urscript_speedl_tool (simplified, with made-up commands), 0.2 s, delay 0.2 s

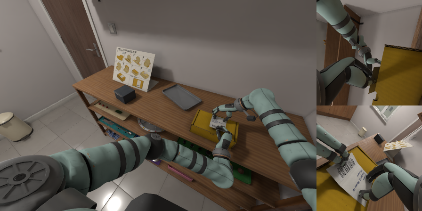R 322 487 408, 0 100 0, -83 0 56, 34, tips 12 16 104, 17 63 105, 4 62 105. L 284 479 330, 2 36 93, -47 83 -31, 0, tips 13 -34 104, 17 -44 105, 3 -41 105. Base. Head 23 39. Camera 1427, -2 68 73, 100 3 0

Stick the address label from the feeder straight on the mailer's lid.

right: speedl(in_tool([0.000, 0.000, 0.000, 0.00, 0.00, 0.00]), a=5)
right: rq_move(143)
right: set_thumb([0.005, 0.000, 0.000])
right: set_index([0.005, 0.002, -0.001])
right: set_middle([0.000, 0.006, -0.002])
left: speedl(in_tool([0.000, 0.000, 0.000, 0.00, 0.00, 0.00]), a=5)
left: rq_move(255)
left: set_thumb([0.000, 0.000, 0.000])
left: set_index([0.000, 0.000, 0.000])
left: set_middle([0.000, 0.000, 0.000])
set_base([0.000, 0.000, 0.00])
set_head([0.00, 0.00])
